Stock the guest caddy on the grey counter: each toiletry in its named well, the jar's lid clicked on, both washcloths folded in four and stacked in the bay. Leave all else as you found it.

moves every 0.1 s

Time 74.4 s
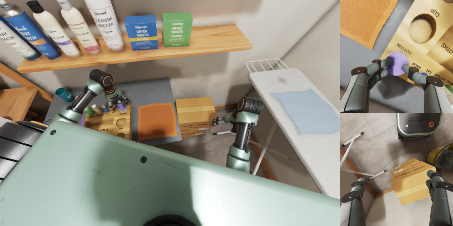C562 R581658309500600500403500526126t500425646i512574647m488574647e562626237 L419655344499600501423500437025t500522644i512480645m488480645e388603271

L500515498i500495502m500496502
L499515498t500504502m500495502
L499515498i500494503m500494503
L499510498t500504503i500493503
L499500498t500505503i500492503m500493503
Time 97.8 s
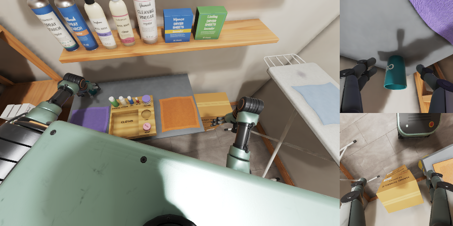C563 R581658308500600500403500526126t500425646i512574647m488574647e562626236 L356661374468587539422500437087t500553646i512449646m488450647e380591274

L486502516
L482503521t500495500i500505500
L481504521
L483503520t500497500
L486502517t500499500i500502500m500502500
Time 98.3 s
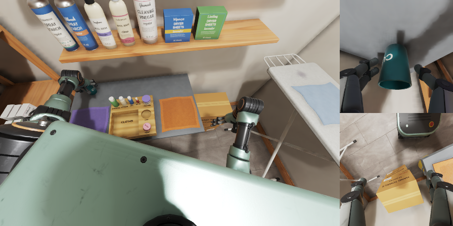C563 R581658308500600500403500526126t500425646i512574647m488574647e562625236 L346664385469587539422500437077t500548646i512454646m488454647e390594288

L493500510t500496500i500505500m500506500
Lt500501500i500501500m500501500
L500498498t500499500i500499500m500499500
hold
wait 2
Lt500495500i500505500m500505500
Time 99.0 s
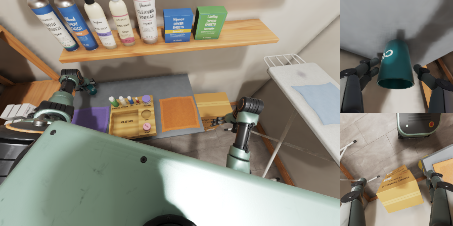C563 R581658308500600500403500526126t500425646i512574647m488574647e562626236 L345664387468587539422500437074t500546646i512455646m488455647e393593293

hold
Lt500495500i500505500m500505500
Lt500495500i500505500m500505500
Lt500495500i500505500m500505500
Lt500495500i500505500m500505500
Lt500498500i500501500m500501500
Lt500494499i500504500m500504500
Lt500490498i500507499m500507499
Lt500488498i500509499m500509499
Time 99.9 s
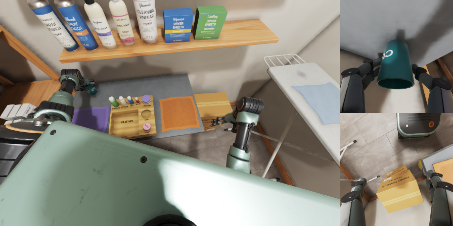C563 R581658308500600500403500526126t500425646i512574647m488574647e562626236 L345664387468587539422500437060t500539645i512462647m488462647e393593293

L507495496500501500500t500488498i500510499m500510499
L518489491500505500500
L532486486501510501500
L545488481501514500500
L553491479500516499500
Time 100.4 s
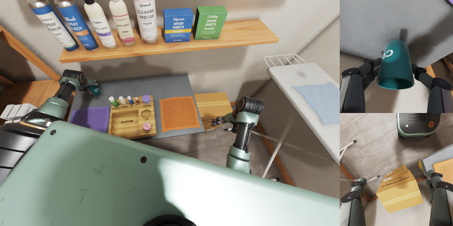C563 R581657308500600500403500526126t500425646i512574647m488574647e562625236 L358660382473586543415500448059t500538645i512463647m488463647e385594279

L555491481499517499500
L557489484500518500500
L559485486500520500500
L557480488500520499500
L555475492500520499500
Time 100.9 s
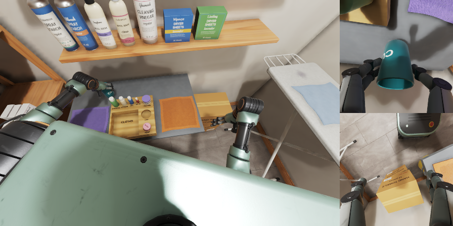C563 R581658308500600500403500526126t500425646i512574647m488574647e562625236 L389654374490586549402500480059t500538645i512463647m488463647e377589269

L552471495500521500500
L552467497500522500500
L551466497500524500500
L547468496500525499500
L545471492500527499500
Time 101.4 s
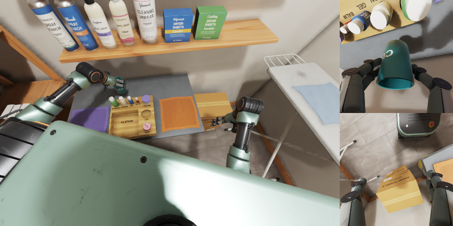C563 R581658308500600500403500526126t500425646i512574647m488574647e562625236 L417638373511586549402500522059t500538645i512463647m488463647e376586272

L543475487500529500500
L541481482500531500500
L537489477500532499500
L535496471500534499500
L531503467500534500500
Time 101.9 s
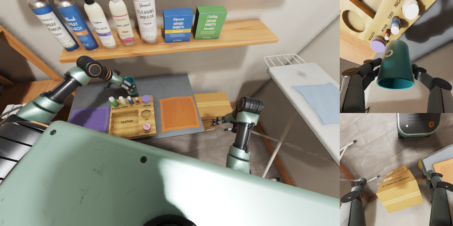C563 R581658308500600500403500526126t500425646i512574647m488574647e562625236 L439630362536587534431500573059t500538645i512463647m488463647e377587273

L528508465500534500500
L527512463500534500500
L526517462500534500500
L524521461500533500500
L520524464500529500500
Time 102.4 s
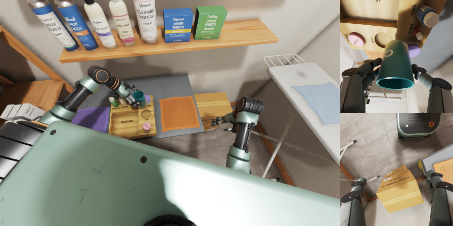C563 R581658308500600500403500526126t500425646i512574647m488574647e562626236 L452637344549586510481500598059t500538645i512463647m488463647e385599270

L515525471500523500500
L510520481500515500500
L504509492500506500500
hold
hold
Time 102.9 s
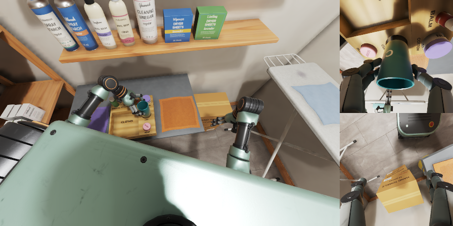C563 R581658308500600500403500526126t500425646i512574647m488574647e562625236 L458647334550586495510500599059t500538645i512463647m488463647e394608266

L500498499
hold
L500499499
L500504499500500501500
L500509499500500502500
L501510500
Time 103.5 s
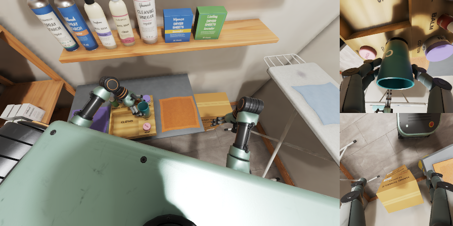C563 R581658308500600500403500526126t500425646i512574647m488574647e562626236 L458650334549587495510500599059t500538645i512463647m488463647e395610265

L501508500
L500508499
L500508498
L500507499
L500507499
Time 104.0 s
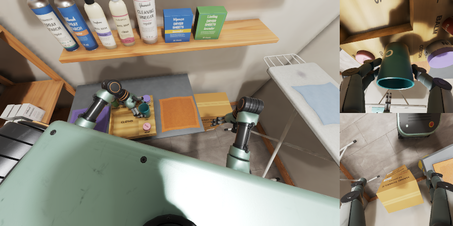C563 R581658308500600500403500526126t500425646i512574647m488574647e562625236 L458655334549587495510500599059t500538645i512463647m488463647e398612264

hold
hold
L500499499
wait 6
L500500499t500494499i500505499m500505499
Lt500501500i500501500m500501500
Lt500501500i500498500m500498500
Lt500502500i500497500m500497500
Lt500503500i500496500m500496500
Lt500506500i500494500m500494500
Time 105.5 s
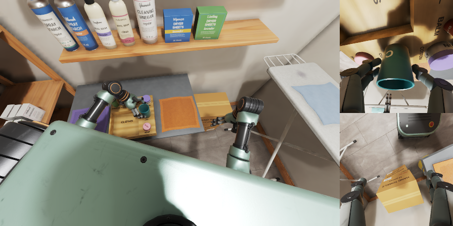C563 R581658308500600500403500526126t500425646i512574647m488574647e562625236 L458656334549587495510500600066t500542645i512460646m488460647e399613264

Lt500505500
L500499499t500503500i500497500m500497500
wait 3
L500498499
L496492500
L490483500
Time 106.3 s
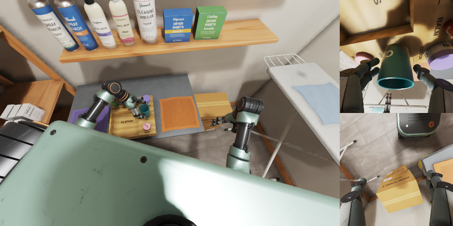C563 R581658308500600500403500526126t500425646i512574647m488574647e562625236 L457655334549587495510500600073t500546645i512456647m488456647e397612264

L482474501
L476469502
L480474501
L491487500
L499496499
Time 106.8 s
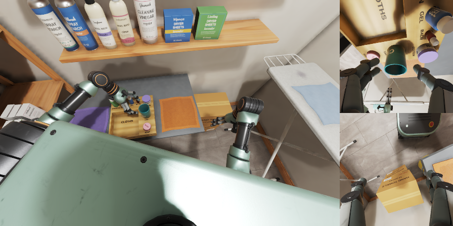C563 R581657308500600500403500526126t500425646i512574647m488574647e562626236 L448643335548587495510500600073t500546645i512456647m488456647e382596268

hold
hold
hold
R498498501501502500500t500504500i500496500m500496500 L499494500498494502500t500495500i500504500m500504500
R497498503502504500500t500512500i500488500m500488500 L498488501496488503500t500493500i500506500m500506500
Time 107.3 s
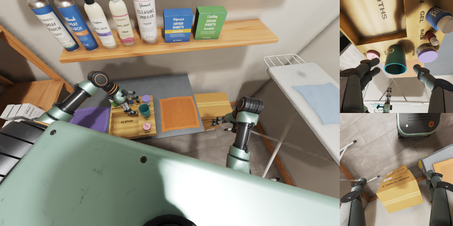C563 R581658309500600500403500526126t500425646i512574647m488574647e562625236 L448643335548587495509501600073t500546645i512456647m488456647e381595268

R495500506503506500500 L499488503494481504500t500496500i500503500m500503500
R493502508503507501500t500510499i500490499m500490499 L502492505492476505500t500497500i500503500m500502500
R491505510503510501500t500507499i500489499m500489499 L506495507492473505500t500495500i500505500m500505500
R489508513503512502500t500506500i500489500m500489500 L509497509492471504500
R487508515501513503500t500506500i500488500m500488500 L513500511492470503500t500495500i500505500m500505500
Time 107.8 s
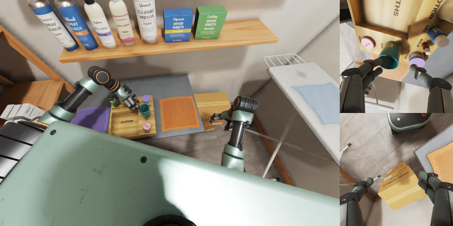C563 R576660314499600505409497542096t500441645i512554646m488554646e557625238 L450639339541591503463514592057t500537645i512463647m488463647e384598270

R486508515499514504500t500506500i500487500m500487500 L517502513493469502500i500502500m500502500
R486507514498513506500t500507500i500488500m500488500 L521503514494469502500t500493499i500505499m500505499
R487507513496512507500t500508500i500488500m500488500 L523504515494469502500t500498500i500502500m500502500
R488505512495512507500t500509500i500495500m500495500 L524505514494469501500t500501500i500501500m500501500
R488504512495512508500t500509500i500495500m500495500 L526507514494467501500
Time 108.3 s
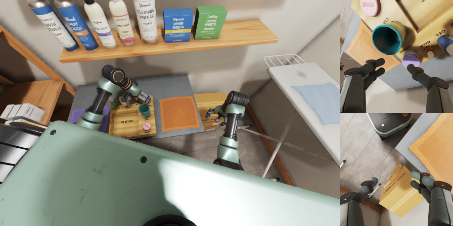C563 R568664322489599500423491563069t500452646i512538647m488538647e555623247 L460641347534593513418522553049t500533645i512467646m488467647e409616273

R489503511495511509500t500509500i500496500m500496500 L525508513494468502500
R488503510495511509500t500509500i500496500m500496500 L526508512493467501500
R489502510495510509500t500503500i500497500m500497500 L524508510493468501500
R489501510495510509500t500513498i500488498m500488498 L523508508493468501500
R488501511495511509500t500502500i500498500m500498500 L522508506493468501500
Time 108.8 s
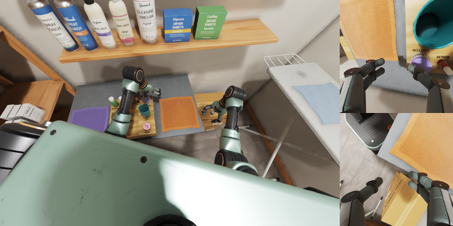C563 R562665328474596495437488577055t500461645i512534647m488534647e558619255 L472646353524596517403524500051t500534645i512467646m488467647e439624274

R488501511496511510500t500513498i500492499m500492499 L520509504493468500500
R487500511496511510500t500498501i500505501m500505501 L518509501492468499500
R487499511496511509500 L516509498491468498500
R486498511496511509500 L513508495491469497500
R486496512496511509500 L511509492491469496500
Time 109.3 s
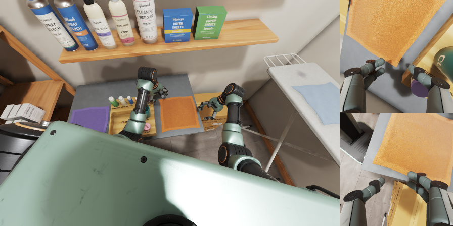C563 R553666335455589493459486590049t500466646i512532647m488532647e562616261 L482652354516598513425520437051t500534645i512467646m488467647e455623274

R485495514496511508500 L509509490490469494500
R483494515496512507500 L508510488490469493500
R482494515497511506500 L505510486491470492500
R483494515497510505500 L505510483492470491500
R485496513497509503500 L503511481493470490500
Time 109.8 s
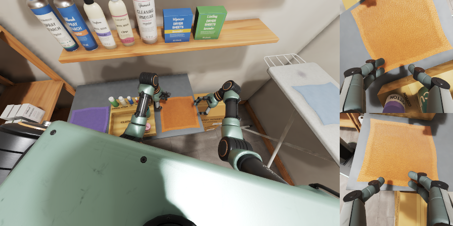C563 R544663343443582497480489597050t500465646i512533647m488533647e561613266 L487657347523597507474513404051t500534645i512467646m488467647e455624269

R487499510498507502500 L502513481494472489500
R492503506499504501500 L501515483495478490500
R496505504499502500500 L500515487497484493500
L500509493499491496500
L500502497
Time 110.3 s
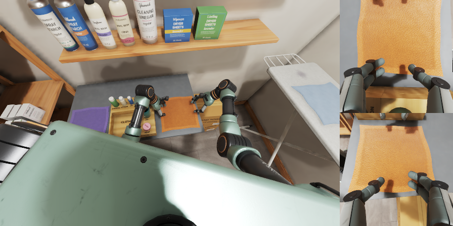C563 R540665347442581499487492599050t500465646i512533647m488533647e560611269 L488665340535593510512506401051t500534645i512467646m488467647e448626259

hold
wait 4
R499499498
hold
hold
R500498499
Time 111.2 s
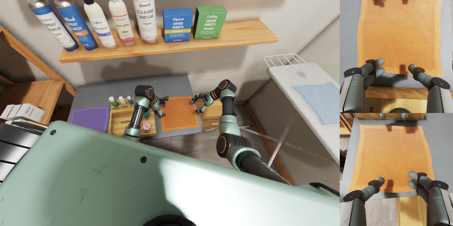C563 R540665347442581499487492599050t500465646i512533647m488533647e560611269 L488665340535593510512506401051t500534645i512467646m488467647e448627258

hold
R500504499 L500504499
R500512498 L500513499
R500517498501501500500 L499518499
R500517498 L499517499
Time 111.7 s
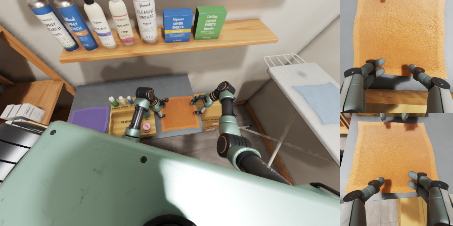C563 R540669346442581500488492599050t500465646i512533647m488533647e560611269 L488669340535593510512506401051t500534645i512467646m488467647e448627258

R500516499 L500516499
R500514500 L500514499500500500500
R500510499 L500510499
L500504499
hold
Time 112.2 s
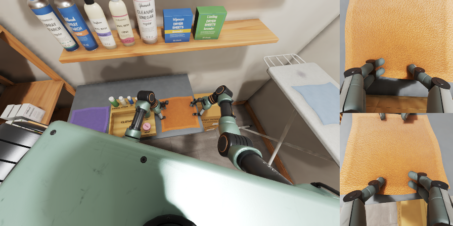C563 R540675347442581500488491599051t500465646i512533647m488533647e561611270 L488675340535593510512506401051t500535645i512467646m488467646e447627257

hold
Rt500504500i500496500m500496500 L500502499t500496500i500504500m500504500
Rt500505500i500495500m500495500 Li500505500
Rt500505500i500495500 Lt500496500m500505500
Rt500505500i500495500m500495500 Lt500496500i500505500
Rt500505500i500495500m500495500 Lt500496500i500505500
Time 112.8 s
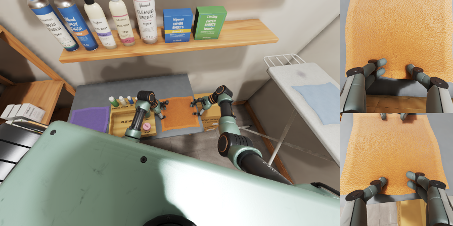C563 R540675347442581501488491599043t500470646i512529647m488531647e561611270 L488675341535593510512507401045t500531645i512471646m488468646e447627258

Rt500505500i500495500m500495500 Lt500496500m500504500
Rt500505500i500495500m500495500 Lt500496500i500504500m500499500
Rt500505500i500495500m500495500 Lt500496500i500504500m500499500
Rt500505500i500495500m500495500 Lt500496500i500504500
R500502498t500505500i500495500m500495500 Lt500496500i500504500
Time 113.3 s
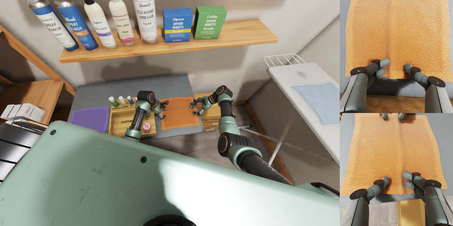C563 R540675347442581501488490599029t500478646i512521647m488527647e561611270 L488675340535593510512507401035t500525645i512478646m488469646e447627258

Rt500505500i500495500m500495500 Lt500496500i500504500
Rt500505500i500495500m500495500 Lt500496500i500504500
Rt500506500i500495500m500495500 Lt500496500i500504500
Rt500506500i500495500m500494500 Lt500496500i500504500
Rt500506500i500495500 Lt500496500i500505500
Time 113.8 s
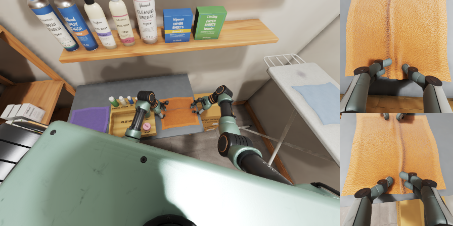C563 R540675347442581501488490599016t500485646i512514647m488524647e561611270 L488675340535593510512507401027t500520645i512483646m488468646e447627258

Rt500506500i500495500m500499500 Lt500496501i500505500m500499501
Rt500506500i500495500 Lt500496501i500505500
Rt500506500i500494500 Lt500496500i500505500
Rt500506500i500494500 Lt500495500i500505500
Rt500506500i500494500 Lt500495500i500505500
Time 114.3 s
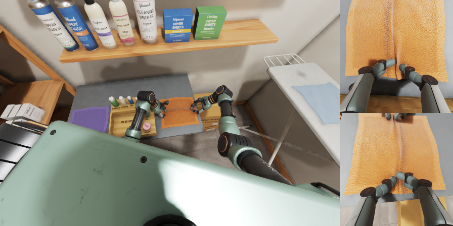C563 R540675347442581501488490599006t500493646i512508647m488524647e561611270 L488675341535593511512507401019t500515646i512490647m488468646e447627258

Rt500505499i500494499 Lt500495500i500505500
Rt500506497i500495498m500495499 Lt500495500i500505500
Rt500513493i500489495m500488497 Lt500495500i500505500
Rt500520488i500484491m500482494 Lt500495500i500506500
Rt500520488i500483491m500483495 Lt500494499i500506499
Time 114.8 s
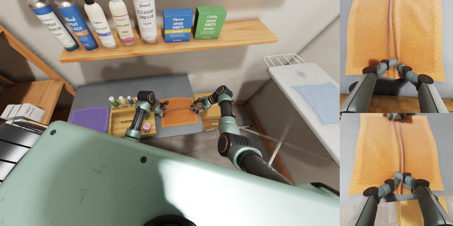C563 R540675347442581501488490599000t500500644i512504647m488519645e561611270 L488675341535593511512507401011t500509646i512494648m488468646e447627258

Lt500497499i500504498
Lt500490495i500510495m500507499
Rt500516490 Lt500482491i500516492m500513498
Lt500477487i500521489m500518496
hold
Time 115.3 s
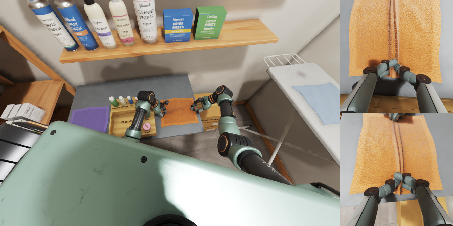C563 R540675347442581501488490599000t500501644i512503646m488518645e561611270 L488676340535593511512507401000t500502644i512494648m488479644e447627257

Lm500510498
Li500522489
Lt500482489
R500499498499500500500 L499499498500500500500
R500485497500499503500 L500485498503501498500
R499469498503499506500 L501469498506501495500
R499457498504499507500 L501456498508501494500
